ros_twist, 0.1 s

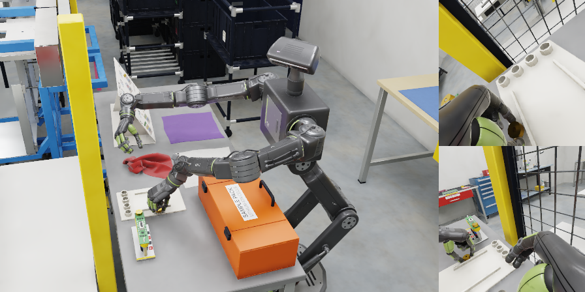R 637 -137 142, -39 64 -66, 79 60 12, 40, tips 15 19 125, 24 74 125, 7 74 125, -10 40 66, -22 39 59. L 583 120 23, 0 -1 -100, -100 -3 0, 12, tips 15 -28 124, 15 -66 125, 7 -43 74, -10 -40 66, -21 -39 59. Base. Camera 758 1541 1257, -23 -80 -55, -97 25 3

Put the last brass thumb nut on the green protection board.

right_twist: {linear: {x: 0.000, y: 0.000, z: 0.000}, angular: {x: 0.00, y: 0.00, z: 0.00}}
right_gripper: {position: 0.040}
right_thumb: {thumb_x: 0.000, thumb_y: 0.000, thumb_z: 0.000}
right_index: {index_x: 0.000, index_y: 0.000, index_z: 0.000}
right_middle: {middle_x: 0.000, middle_y: 0.000, middle_z: 0.000}
right_ring: {ring_x: 0.000, ring_y: 0.000, ring_z: 0.000}
right_little: {little_x: 0.000, little_y: 0.000, little_z: 0.000}
left_twist: {linear: {x: 0.000, y: 0.000, z: 0.000}, angular: {x: 0.00, y: 0.00, z: 0.00}}
left_gripper: {position: 0.008}
left_thumb: {thumb_x: 0.000, thumb_y: -0.037, thumb_z: -0.009}
left_index: {index_x: 0.000, index_y: 0.000, index_z: 0.000}
left_middle: {middle_x: 0.000, middle_y: 0.000, middle_z: -0.011}
left_ring: {ring_x: 0.000, ring_y: 0.000, ring_z: 0.000}
left_little: {little_x: 0.000, little_y: 0.000, little_z: 0.000}
cmd_vel: {linear: {x: 0.000, y: 0.000}, angular: {z: 0.00}}
